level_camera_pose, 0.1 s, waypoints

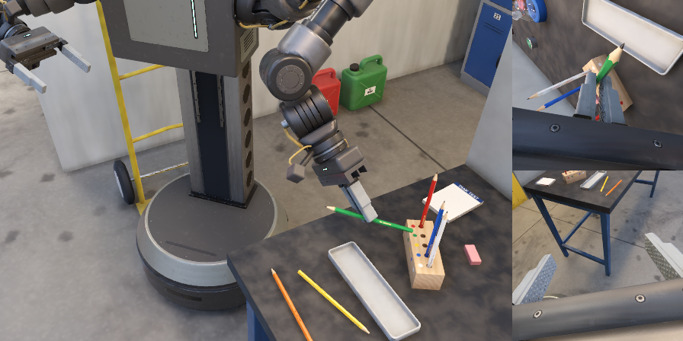R -403 530 922, 77 40 -49, -49 -12 -87, 110. L 187 638 623, 51 70 -49, -28 68 68, 6. Camera 769, -1 65 76, 100 1 0
R399633480577540451451488413110 L547660406551570451472568568006

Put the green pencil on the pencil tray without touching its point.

R400633480577540451451488414110 L547666399545570445522551583000
